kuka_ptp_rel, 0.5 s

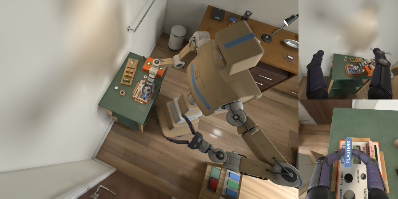R joints 10 8 4 82 -64 -43 98, 425 -155 878, 39 54 -75, 80 -60 0, 13, tips 0 -15 145, 0 14 146. L joints 53 109 -63 142 10 13 -159, 358 258 1345, 65 -75 -7, -68 -63 37, 126, tips 0 75 146, 0 -74 147. Torso joints 647. Base. Camera 550 333 2075, -11 -34 -94, -97 22 4

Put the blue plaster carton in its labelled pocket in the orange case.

R: PTP_REL {A1 1.35, A2 -0.22, A3 -1.55, A4 -2.15, A5 1.47, A6 -2.22, A7 -0.52}
R: GRIP(0.4)
L: PTP_REL {A1 -0.01, A2 -0.03, A3 0.00, A4 -0.05, A5 -0.01, A6 0.03, A7 0.00}
